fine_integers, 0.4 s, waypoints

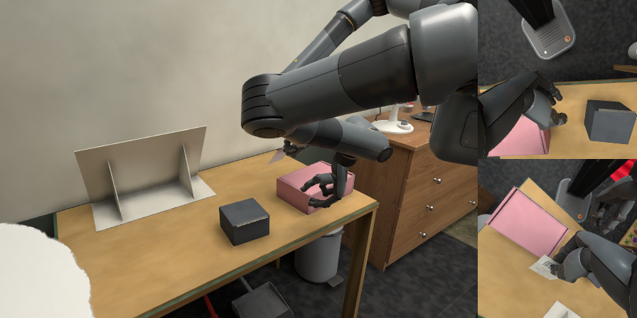R 510 -206 215, 65 -28 -71, -65 28 -70, 0, tips 16 39 123, 24 50 125, 6 52 123, -13 42 57. L 379 -71 142, 82 14 -55, 55 9 83, 28, tips 17 -24 124, 26 -69 125, 6 -69 124, -13 -40 67. Base. Camera 135 641 592, 51 -75 -41, -83 -55 -3
51009,-20607,21501,-14164,21493,-8846,0,1640,3929,12302,2376,5039,12492,560,5190,12304,-1346,4190,5693,37860,-7085,14232,15046,17825,9532,2811,1693,-2424,12392,2550,-6884,12483,560,-6888,12444,-1311,-4031,6686,0,0,0

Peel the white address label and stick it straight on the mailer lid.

43257,-28181,19445,-14523,21235,-8661,0,1882,5567,11669,2276,3939,11992,560,4703,12048,-1346,4290,5593,37856,-7047,14239,15023,17801,9595,2841,1680,-2443,12426,2556,-6866,12486,560,-6822,12443,-1322,-3981,6653,6,0,1
